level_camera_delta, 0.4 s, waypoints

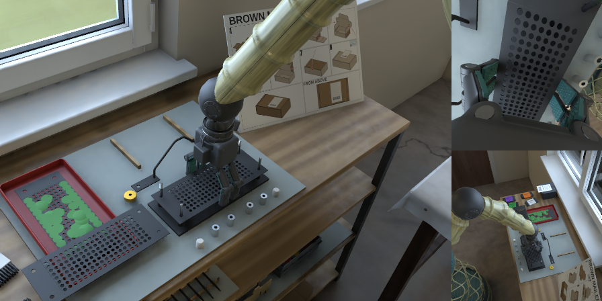R 41 764 747, 0 100 -1, 67 0 -74, 99. Base. Camera 798, 6 66 75, 100 -9 0

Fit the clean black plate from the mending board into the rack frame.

R500500500500500500513 B500500500
